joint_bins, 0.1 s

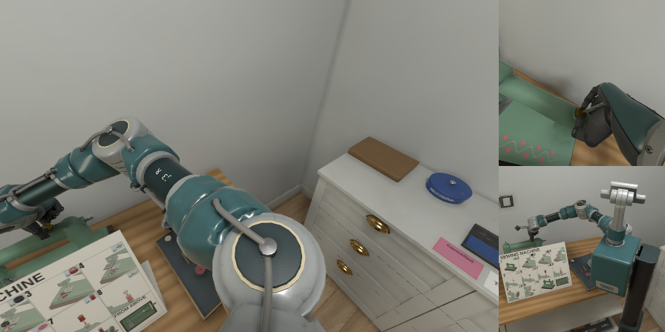R joints 87 37 -109 67 54 -67 93, 699 -308 200, 1 -3 -100, 67 -75 3, 11, tips 19 29 107, 17 64 109, 7 45 69, -10 42 62, -21 40 56. Torso joints 785. Base. Head -80 43. Camera 68 -86 752, 12 -72 -68, -99 -17 0

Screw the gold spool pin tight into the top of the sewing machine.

128 128 128 128 128 128 128 34 125 128 128 132 128 129 128 128 128 128 128 128 128 128 128 128 128 128 128 128 128
